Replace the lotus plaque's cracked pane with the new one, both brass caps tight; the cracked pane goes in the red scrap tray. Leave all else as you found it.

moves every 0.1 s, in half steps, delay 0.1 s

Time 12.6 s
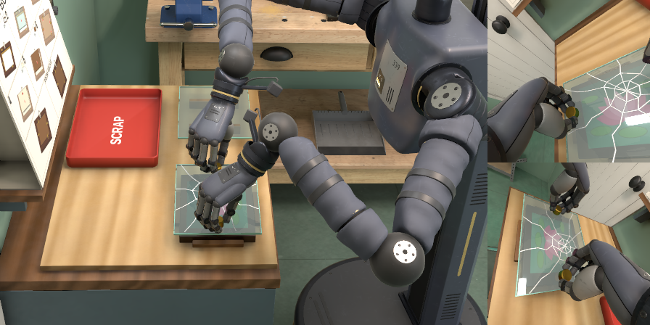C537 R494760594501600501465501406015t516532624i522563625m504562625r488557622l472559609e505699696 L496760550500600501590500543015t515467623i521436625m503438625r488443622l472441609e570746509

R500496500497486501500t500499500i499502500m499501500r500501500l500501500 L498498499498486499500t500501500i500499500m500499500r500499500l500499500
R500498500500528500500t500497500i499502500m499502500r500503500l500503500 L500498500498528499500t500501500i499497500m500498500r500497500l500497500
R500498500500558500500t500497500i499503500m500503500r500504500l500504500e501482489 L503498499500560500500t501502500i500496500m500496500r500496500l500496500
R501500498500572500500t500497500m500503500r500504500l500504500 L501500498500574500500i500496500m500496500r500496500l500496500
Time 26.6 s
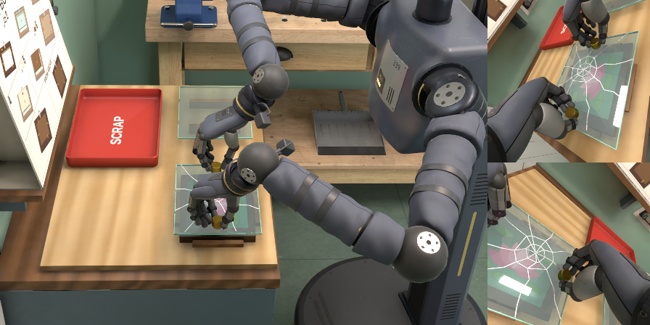C537 R494760594500600501402500478016t515532624i522564625m504561624r488559622l472560609e505696680 L496760550500600500586500448016t514468624i521437625m504439625r487443622l472441609e582735499

R499500502498392499500 L499498502500394500500t504482494i500512496
R500498500498398499500 L499498502499400502500t504484495i500510497m501505498
R500498500498410499500t502519493 L497498501500412500500t504487496i499509497m501504498
R500498500497418501500 L500498500500420500500t504489497i499508498
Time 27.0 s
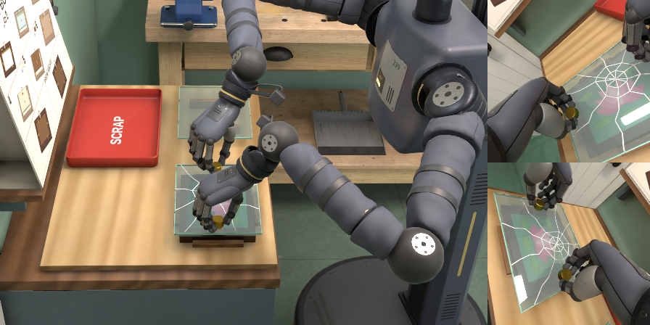C537 R494760594500600501442501418016t515533623i521564625m504562624r488559622l472560609e505699694 L496760550500600500598500519016t514469624i522437625m504438625r487443622l472441609e576738503

R500498500497434501500t501511497i499491498m500498500 L500498500498434499500t502494499i499504499m500502499
R500498500497460501500t500501500i500499500m500499500 L500498500498458499500t500499500i500501500m499500500
R501500498498496499500t500499500i500501500m500501500r500502500l500502500e501494503 L500498500499494497500t499501500i500499500m500499500r500498500l500498500
R503502499500536500500t500498500i500502500m500503500r500503500l500503500e500492496 L502498501499536497500t500501500i500497500m500497500r500497500l500497500
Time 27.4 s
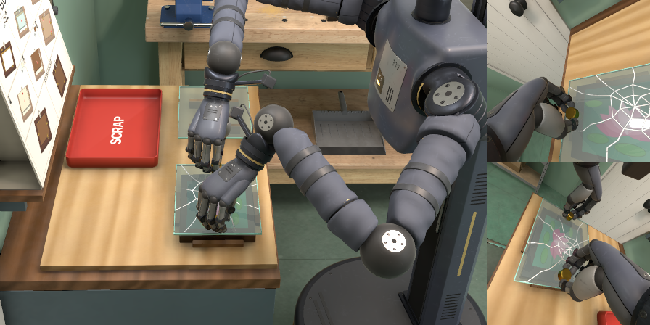C537 R493760594500600500477500403018t515531624i521565626m504562625r488559622l472560609e505701697 L495760550499600500584501555018t514470624i521436626m504438625r487443622l472441609e569740507

R503500499500562500500t500498500i500502500r500504500l500504500e497510492 L503498499498564499500t500503500i500496500m500496500r500495500l500495500
R500500500500576500500 L503500499500576500500
R500500500500588500500r500501500l500501500 L500502500501586498500m500497500r500497500l500497500
R500498500500596500500t500498500i500499500r500502500l500502500 L500502500501596498500t501501500r500493500l500493500e546476471
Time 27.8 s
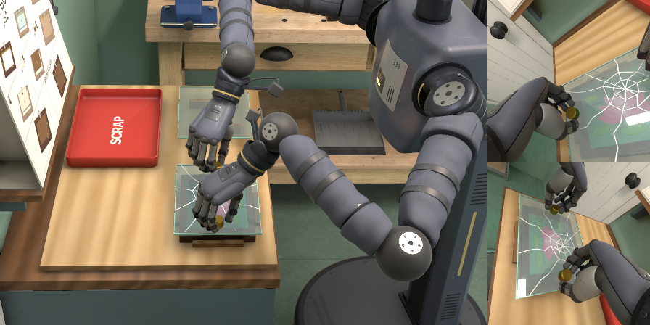C537 R493760594500600500436500423022t515529624i521567626m504565625r487563622l472564609e505701692 L496760550500600500599500511025t513473624i521432626m504434625r487438622l472436609e579737501

R501500498500600500500m500501500r500505500l500506500 L501500498502602501500m500499500r500494500l500494500
R498500499502602501500m500502500 L499498497502602501500
R498498499502604501500i500501500 L498500499502604501500t501500500
R500500500502608501500i500501500m500501501 L498500499502606501500
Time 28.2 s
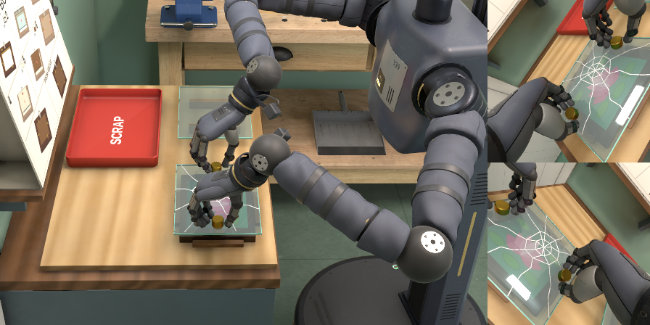C537 R493760594500600499401500485024t514527624i521566626m504566625r487567622l472570609e505700675 L496760550500600499581499442026t514473624i521432626m504432625r487432622l472430609e580734500

R502500501503612499500t501504501i500495500m500496501r500494500l501494500e520498398 L500500500500610500500t501495500i500506500m500505500r500506500l500505500
R500500500501618498500l501494500 L500500500500618500500
R500498500502610501500t501502500m500495500 L499500502500612500500m500505500l500505500
R502502501503572499500t501508498i500497499m500500499r500496500l500496500 L499500502500574500500t500496498i499503498m500500499r500505500l501505500
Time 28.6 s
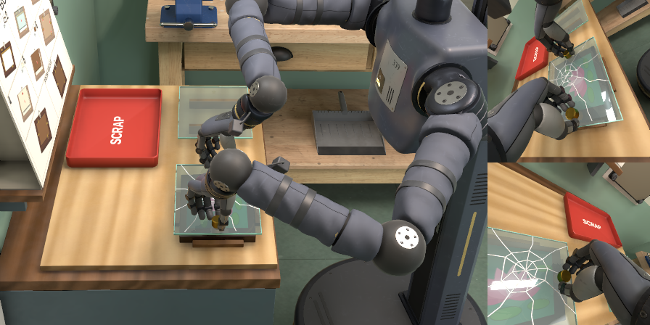C537 R493760593500600499422500563020t514528625i521563626m504563626r487563622l473565609e509702655 L496760549500600500512500401019t515471624i522436626m504436626r487437622l472434609e565735507

R501500503501532498500t502516494i499493497m500498498 L499498502500532500500t501486495i499508497m500502498
R501498503500510500500t502519494i499492497m500498498 L501498503500510500500t500477492i499511496m500504498
R501498503t502519494i499491497 L501498503t500478492i499512496
Rt503521493i499488496m500497499 Lt500478492i499513495m501505498l500501500
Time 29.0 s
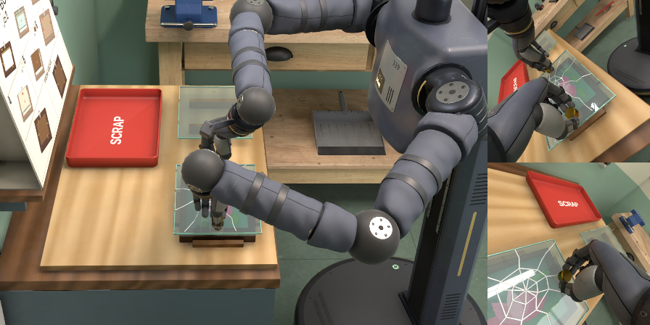C537 R494760593500600500439500580017t514531624i521563625m504562624r487560622l472562609e510703652 L496760549500600501488501401016t517468623i521437625m504438624r487441622l473438609e562734510

Rt503521492m500496498 L500498504t500478492i500514496m501506498r500501500l500502500
R499498506500490500500t503523491i499485495m500494498r500498500l500498500 L499498506497488501500
R497498505500446500500 L500498504497444501500
R497496505500402500500 L500498504497402501500
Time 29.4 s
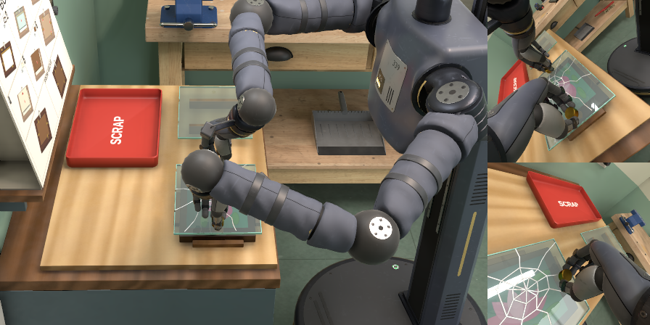C537 R494761593500600500434500575015t515532624i521563625m504561624r487559622l472561609e509702655 L496760549500600500495500400015t516468624i522439625m504438624r487442622l473440609e565735507

R499496506498386499500t502523492i500487496m500496499 L500498504499386502500t500481493i498510496m500504498e584496453
R498496504498386499500t502520493i500488496m500497499 L498498504500386500500t501485495i498508497
R498496504500390500500t501518494i500490497m500498499 L498498504500392500500t501487496i499507498m500503499
R498498504500392500500t501515495i499491497 L499498502502396501500e533502488
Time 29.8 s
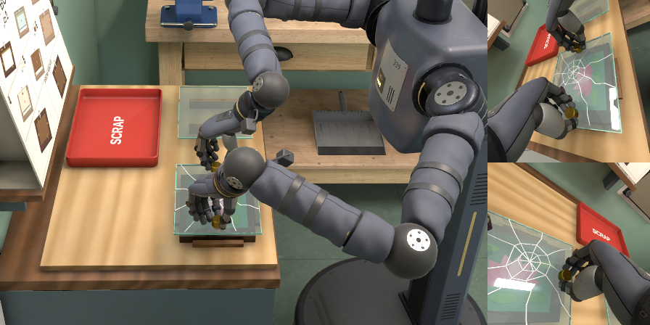C537 R494760593500600500400500505015t515531624i521563625m504560624r487558622l472560609e505697674 L496760550501600499569499428016t514469624i521438625m504437624r487442622l473440609e580733499

R498498504500394500500t500513496i499492498m501499500 L498498499502396501500t502485496
R499498502500392500500t500512497 L497498501500394500500
R499498502498394499500e504498576 L497498501500396500500
R498498504498406499500t499512497i500491497 L498498499499408502500t502487496m500504498
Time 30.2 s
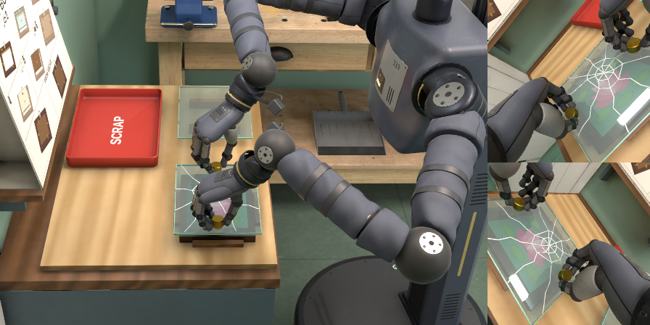C537 R494760594500600501425501434016t515531624i521564626m504561625r487558622l472560609e505697691 L496760550500600500600500495016t514468624i522438626m504437625r487442622l473440609e579736501

R499498502497418501500t499510497i500492498m500498499 L498498499500420500500t502488497i499507498
R499498502497426501500t499507498i500494498m500498499 L498498499498428499500t502491497i499505498m500503498
R499496502498448499500t500503500i500498500m500499500 L500498500498448499500t500497499i500502499m500501500
R499498502498476499500t501499500i499501500m500501500r500501500l500501500 L501498498500476500500t499500500i500499500m500499501r500499500l500499500
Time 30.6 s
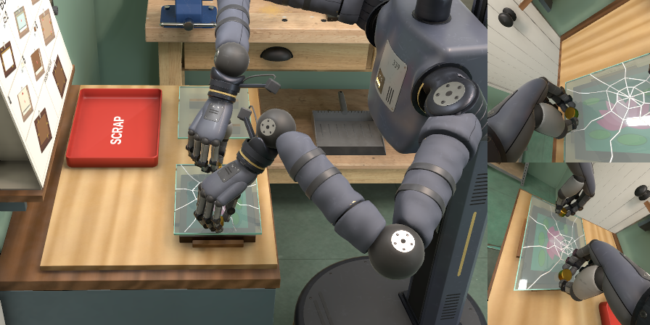C537 R493760594500600500472500404017t515532624i521564626m504562625r487558622l472560609e505700696 L495760550500600500587500550017t515469624i522438626m504437624r487442622l473440609e569739507

R500498500500516500500t500498500i499502500m500502500r500502500l500502500 L501498498500516500500t500501500i500498500m500498500r500498500l500498500
R503498499500550500500t500497500i499503500m500503500r500504500l500504500e501484489 L501498498498552499500t500502500i500497500m500496500r500496500l500496500
R503498499499568502500t500496500i500503500m500504500r500504500l500504500 L503500499498572499500t500503500i500497500r500496500l500496500
R501500498500582500500l500503500 L503502499501582498500m500498500
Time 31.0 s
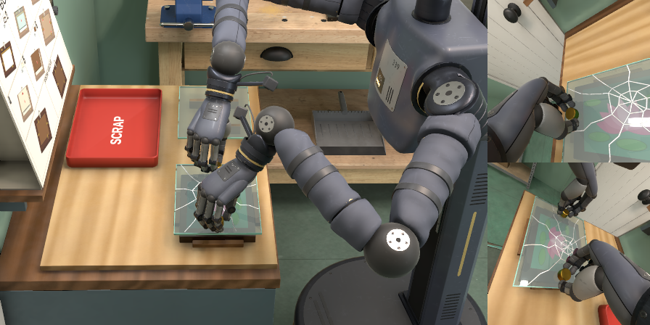C537 R494760594500600500455500411022t515529625i521568626m504564625r487560622l472563609e505698695 L495760550500600499594500533022t515472624i522435625m504434625r487439622l473438609e575737503

R500500500500594500500i500500499r500507500l500507500 L502502501501594498500i500498500r500495500l500495500e552472468
R501500498500600500500t500499500 L500500500502602501500i499499500r500494500l500494500
R501500498500602500500i500499500 L500498500502604501500
R500500500500602500500 L500498500502602501500
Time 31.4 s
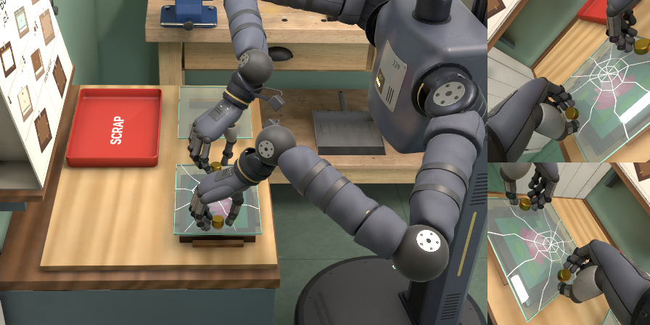C537 R493760594500600499409500459026t515526624i521568625m504567625r487567622l472569609e505695681 L496760550501600499594499466026t514474624i522433626m504433625r487433622l473431610e582733499

R500500500502604501500 L498498499502604501500
R500500500503606499500 L497500501503606499500
R503500499501610498500t500506500i500494500m500496501r500494500l500495500e515530407 L499500502502610501500t501494500i500506500m500504501r500506500l500505500
R503502499501616498500t500501500 L499500502502616501500
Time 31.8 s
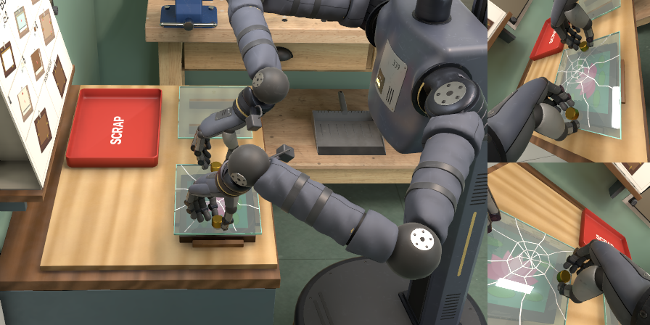C537 R493760594499600499406500533027t515526625i521568626m504567625r487568622l472570609e508698662 L496760550501600500544500410026t514474624i521433626m504433625r487432622l473430609e572734503

R502502501501596498500m500495500l500495500 L499500502500596500500m500505500l500505500
R502502501501556498500t501507498i500498499m500500499r500496499l500495500 L499500502500556500500t500494498i500503499m500500499r500504499l500505500
R504502502501496498500t502517495i500494497m500499498e499504502 L499500502499496502500t500484495i499506497m500501498
R502500501500432500500t502523493i500491496m500498498e484498546 L500500500497432501500t500480493i499509496m500502498
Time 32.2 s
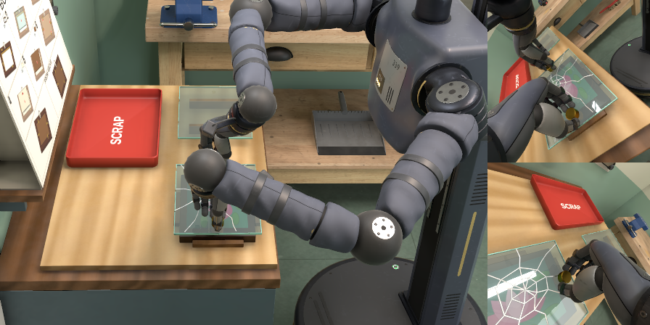C537 R493760593500600500437500578020t515528624i521563626m504563625r487561622l472563610e510702654 L496760550500600501491501400018t516471625i521437626m504437625r487439622l473437610e564734508

R501498503500394500500t502522493i500489496 L502498501498392499500t500478492i499510496r500501500
R499498506500384500500t501522492i499487496m500496499 L498496504500384500500t501479492i499512496m500504499
R499496506500386500500m500496498 L497496505499388502500t502478492i499514496m501506499r500501500e567484464
R497496505500392500500t500522492i499486496m500495499r500498500l500499500 L498496504499394502500m501506498
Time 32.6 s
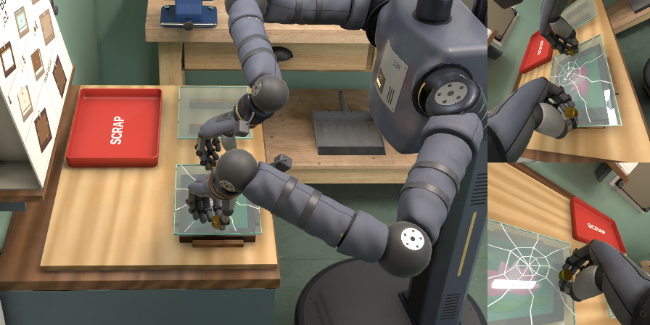C537 R494760593500600500401500516016t517532624i521563625m504562624r487560621l472562609e506699671 L496760549501600500560499420015t515467624i521437625m504437624r487440621l473439610e579733500

R497498505500396500500i499485495m500495498 L498496504499398502500e525498490
R497498505498394499500 L497498501500396500500t502479492m500505498
R497498505498392499500t499520493i499487495 L497498501500394500500t502481493i500511496m500504498
R498498504498398499500t499518494i499488496m501497499 L498498499500398500500t502483494
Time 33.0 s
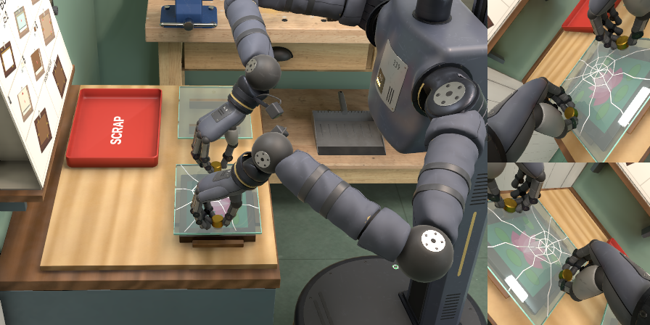C537 R494760593500600500418500443015t517532624i521563625m504562624r487558621l472561609e505699690 L496760550500600500599500484015t515468624i521437625m504437625r487441621l473439610e580734500

R496498503500410500500t498516495 L498498499500410500500t502484495i499510497
R496498503498418499500t498515495 L498498499500418500500
R497498501497434501500t499508497i500494498m500498499e502510519 L499498497500434500500t501492498i499505499m500502500
R497498501497460501500t501500500i501500500m499500500 L501498498498460499500t499500500i501501500m500500501
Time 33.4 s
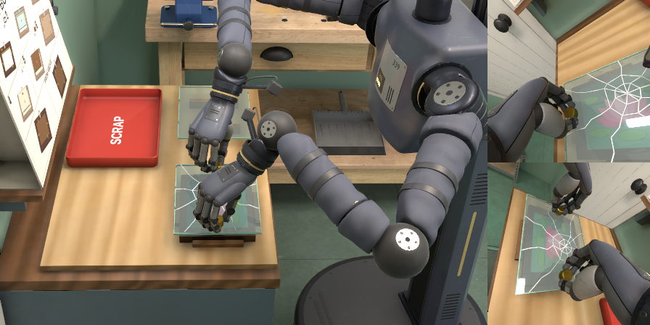C537 R494760594501600500468501405016t516532624i521563625m504562624r487558621l472561609e505702696 L495760550500600501589500546016t515468624i521437625m504437624r487441621l473439610e570738506

R497498501500500500500t501499500i500501500m500501500r500502500l500502500 L501498498498500499500t500501500i501499500m500498500r500498500l500498500
R499498502500540500500t500498500i500502500m500503500r500503500l500503500e501488498 L501498498500542500500t500502499i500497499m500497499r500497500l500497500
R502498501500566500500t499498500i499503500m500504500r500504500l500504500 L503498499501568498500t500501499m500496499r500496500l500496500
R503498499500578500500m500502500 L502500501501580498500m500498500
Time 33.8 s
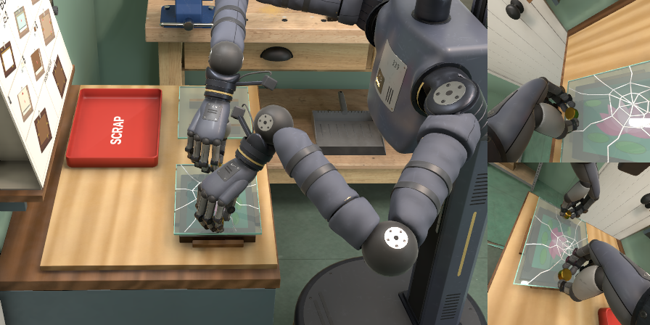C537 R493760594500600500459500409021t517530624i522567626m504564624r487560621l472563609e505700696 L496760550500600500593500538021t515471624i522435625m504435624r487439621l473436610e574736503

R501500498500590500500 L499502502500592500500i500499500e554476469
R498500499500600500500t499498500i500499500m500501500r500506500l500506500 L500502500500600500500t500502500m500501500r500498500l500498500
R501498498500602500500t499498500i500499500 L501500498502602501500
R501500498500602500500t499498500m500501501 L500498500502604501500r500496500l500496500
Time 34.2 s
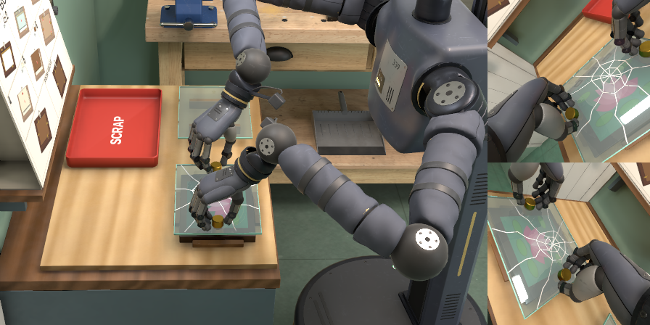C537 R493760594500600500411500454024t516528624i521567625m504566624r487565621l472568610e505697683 L496760550501600499596499472023t515472624i522434625m504434624r487436621l472434610e582732498

R500502500502604501500m500501501 L500500500502604501500t500501501m500499501
R500502500502606501500 L497500501502604501500
R503500499501608498500t500505500i500495500m500495500r500496500l501494500 L497500501502608501500t500496501i499503501m500503501r500504500l500505500
R503500499501614498500t500501500 L500500500500614500500t500495500m500505500
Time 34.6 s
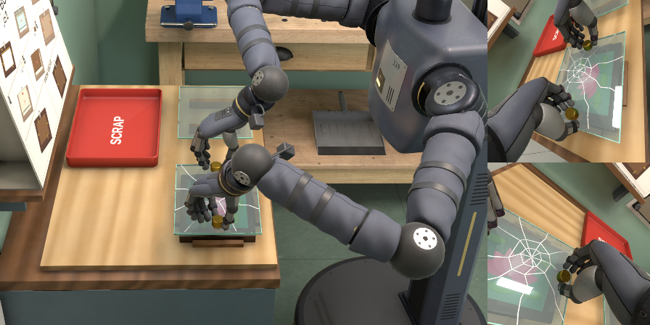C537 R493760594499600499404499528026t515526624i521567625m504567625r487568621l472570609e507698664 L496760550500600499550500413025t515474624i522434625m504433625r487433621l472431610e574734502

R502500501501606498500t500501500i500499500m500500499r500494500l500494500e521536423 L499498502500606500500t500495500i499504500e419490545
R502502501501570498500t501508498i500498499m500501499 L499498502500570500500t500496499i500501500m500500499r500504500l500504500
R502502501501516498500t502518495i499493497m500499499 L499500502500516500500t501488496i500504498m500501499
R501500503500450500500t503525491i499489496m501495498 L501500503498450499500t502480493i500509497m501503498
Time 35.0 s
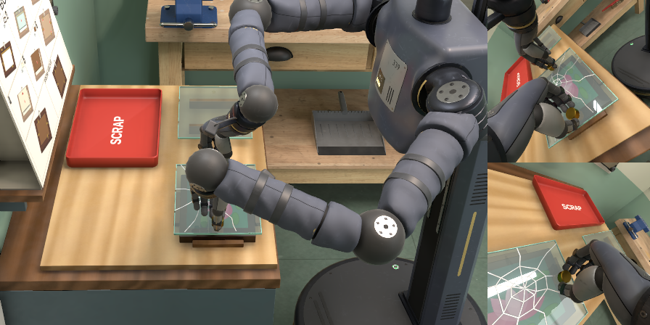C537 R493760593500600500437500578021t515528624i521563625m504565624r487562621l472563610e510703653 L495760550500600500491500400019t515471625i521436626m504437625r487438621l472437610e563733508

R501498503500402500500e482464567 L502498501498402499500t502477491i500510496m501504498
R500498504500384500500t502523492i500487496m500495499r500498500l500498500 L503496504499384502500t503479492i499511496
R498498508500386500500t502521493 L499496506499386502500t504480493i499512496m500504499
R497498505500392500500 L499496506501394503500t505479492m500506498
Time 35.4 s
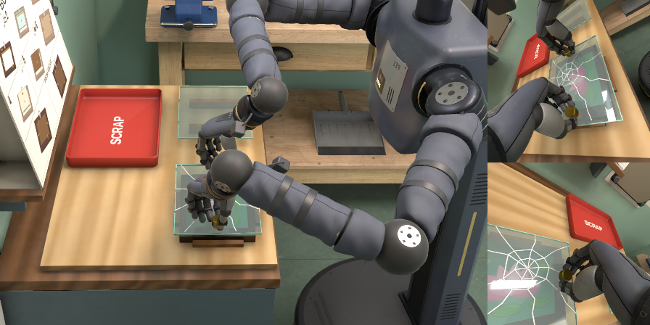C537 R494760593500600500403500523016t515532623i521563625m504562624r487560621l472562610e506697669 L496760549500600499555499417015t514467623i521436625m504437624r487440621l472438610e578733500

R497498505500396500500 L499498506501400503500m500505498
R498498504500398500500t501522492 L500498504502400501500
R498500504498396499500 L498496504500398500500
R498500504498398499500t501520493 L498496504499400502500
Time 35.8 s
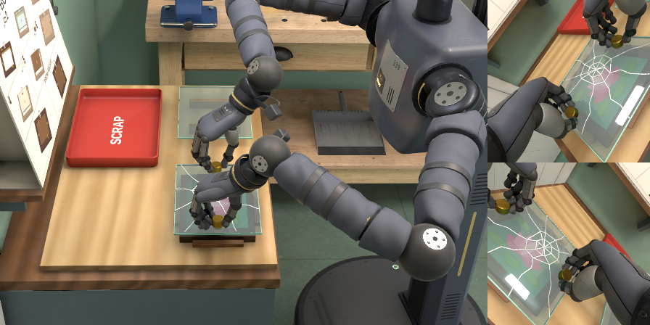C537 R494760594500600501413500451016t516532624i522563625m504562624r487559621l472561609e505697687 L496760549501600500597499476015t514467623i521436625m504438624r487440621l472438610e582732499

R499498502498406499500 L496496503499408502500
R497498501498416499500t500518494i498487496 L496496503499416502500
R497498501497424501500t500514496i499490497m501497499 L497496501499424502500t504483494i499510497m500504499
R497498501497446501500t500506499i500496499m500499500 L497496501499446502500t501493498i500504499m500501499
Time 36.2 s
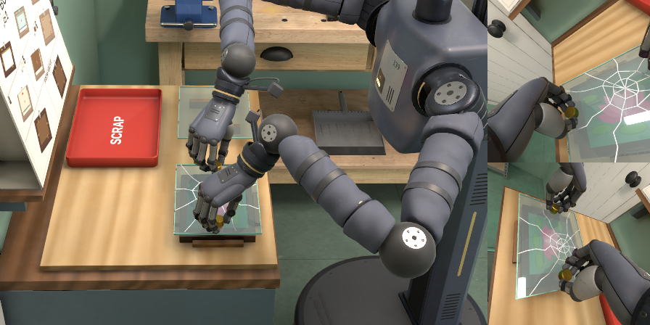C537 R494760594501600501461501408016t515532624i521563625m504562625r487559621l472561609e505700696 L496760550500600501592500539015t514467623i521436625m504438624r487440621l472438610e572736504

R497498501497474501500t500499500i501500500m500501500r500501500l500501500 L497496501498474499500t500501500i500499500m500499500r500499500l500499500
R500500500498514499500t500498500i500502500m500502500r500502500l500502500 L498496499498516499500t500502500i500498500m500498500r500498500l500498500
R502500501500550500500t500497500i500503500m500503500r500504500l500504500e500496496 L500498500500552500500t501502500i500497500m500497500r500496500l500496500
R502500501500570500500m500503500e497508483 L502498501500570500500r500497500l500497500
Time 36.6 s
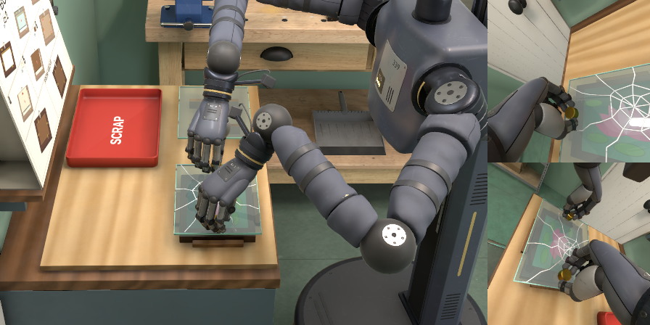C537 R493760594501600500467500406020t516530624i522566626m504563625r487561621l472563610e505701696 L495760550501600500590500544020t514471624i521435625m504436624r487438621l472437610e573735504

R501500498500582500500 L500498500500580500500i500501500m500499500
R500500500500592500500 L500500500500592500500t500501500i500501500r500499500l500499500e553474471
R501498498500598500500r500503500l500503500 L501500498502600501500
R501498498500600500500t500499500i499500500m500501500r500504500l500505500 L501500498502600501500
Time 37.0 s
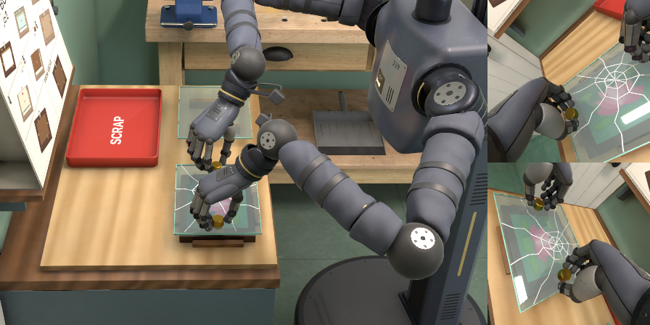C537 R493760594501600500418500443024t516528624i522567626m504566625r487563621l472565610e504700687 L496760550501600499599499484022t515471624i522434625m504435624r487436621l472434610e582731498

R501500498502600501500t499499500e503502410 L499500497502598501500
R500500500502602501500 L498500499502600501500t500501500r500497500l500497500
R500502500500604500500t500499500r500501500 L498500499502604501500i500499500m500499500l500495500
R500500500501608498500t500505501i500494500m500496501r500496500l501494500e522492403 L499500502500610500500t500497500i499504500m500503501r500503500l500502500
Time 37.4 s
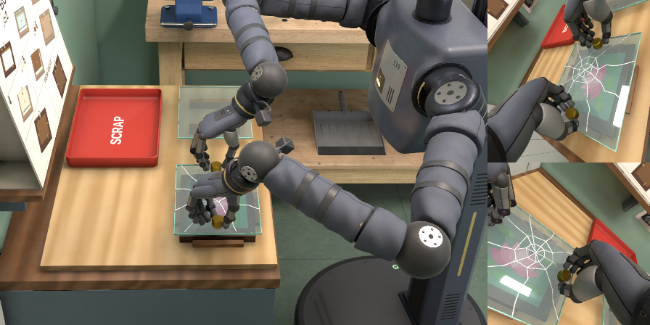C537 R493760594500600499401500513025t515527624i521567626m504567625r487567621l472570610e506701668 L496760550501600500563500422022t514472624i522434625m504435624r487434621l472433610e577732500

R502502501501616498500t500501500 L499500502499616502500i499504500
R503500499503600499500t500499500m500496500r500496500 L499500502500600500500
R502500501503560499500t501507498i500498499m500500499r500495500l500496500 L499500502500560500500t501494498i500502499m500499499r500503500l501503499
R502500501500524500500t502514497i499495498m500499499 L501500503500524500500t501484496i500506498m500501499
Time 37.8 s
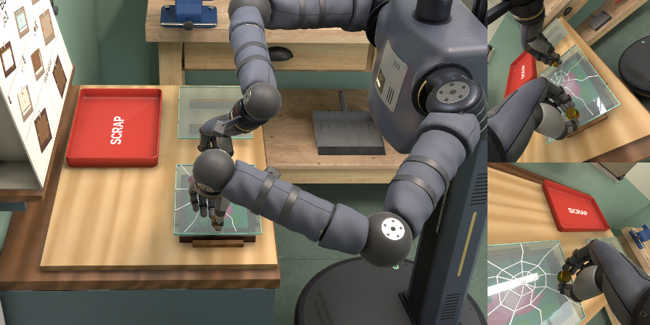C537 R493760594500600500435500576021t515527625i521562626m504563625r487563621l473564610e510703653 L495760550500600501494501400019t515471624i521437625m504437625r487438621l472435610e563732508

Rt502522493i499492496m501498498 Lt501476491i500511496m500504498
Rt503523492i499490496m501496498 L501498503
R498498504501500498500t503523491i499487495 Lt501477491i499512496m500505498r500502500l500502500
R497498505t503521492i499486495 L499498506497500501500t501478492i499513496
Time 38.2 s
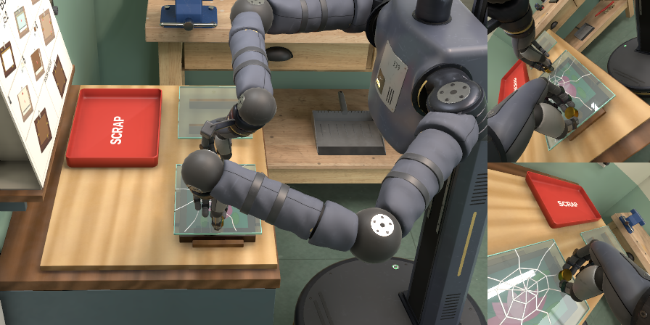C537 R494760593500600500439500579016t514532624i521563625m504562624r487559621l472562610e510703652 L496760549500600501489501401015t516468623i521437625m504437624r487439621l473437609e562732509

hold
hold
R497498505500450500500 L499498506498450499500
R497498505500402500500 L500498504498402499500e578498452
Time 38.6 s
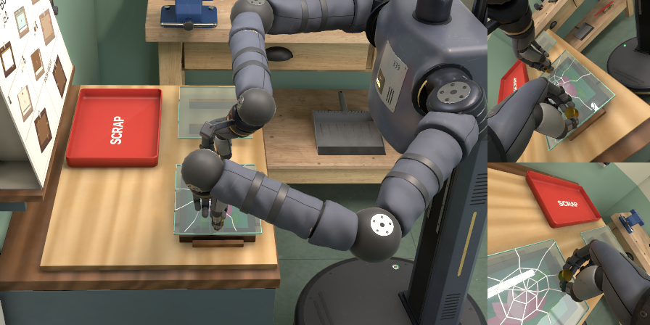C537 R494760593500600500437500577016t514532623i520563625m504562624r487559621l472562610e510702654 L496760549500600500492500400015t516468624i521438625m504438624r487441621l473439609e565733507

R499496506498386499500 L500498504499384502500
R497496505498388499500 L498498504499390502500t501481493i499510496m501504499
R496498503500392500500 L498498504499396502500t502479492i499511496
R496496503500398500500 L498498504499398502500m501505499
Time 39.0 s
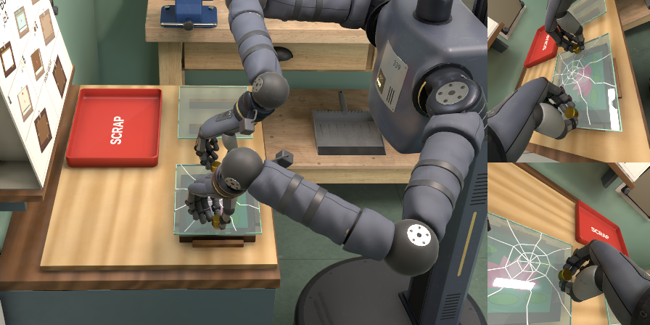C537 R494760593500600500400500508016t515532624i520563625m504561624r487559621l472562610e506697673 L496760550501600500566499425015t514468624i521438625m504437624r487441621l473439609e580731499

R498496504500400500500 L499498502502400501500
R498498504498398499500 L497498501502400501500m500506498e492512507
R498498504498396499500e502504580 L497498501500400500500
R498498504497404501500 L497498501497406501500
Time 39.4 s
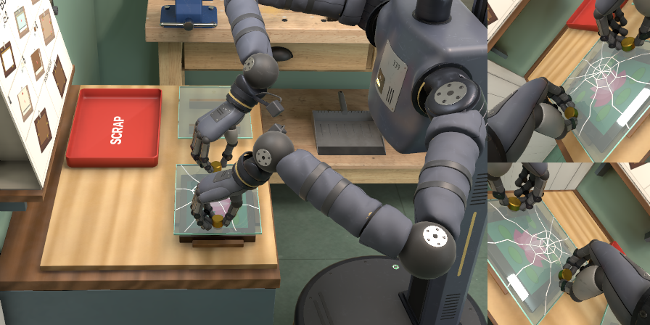C537 R494760594501600501420501440015t515532623i520564625m504562624r487559621l472562610e505697690 L496760550501600501599500489015t513468623i521438625m504437625r487441621l473439609e580732499

R497496501497416501500 L498498499497416501500
R497496501498422499500 L498498499498422499500t504480493
R499496502497438501500t500510497i500492498m500498499 L498498499498438499500t502490497i500506498m500503499
R499496502497462501500t500499500i500499500m500499500 L501498498498464499500t499500500i500501500m500501500
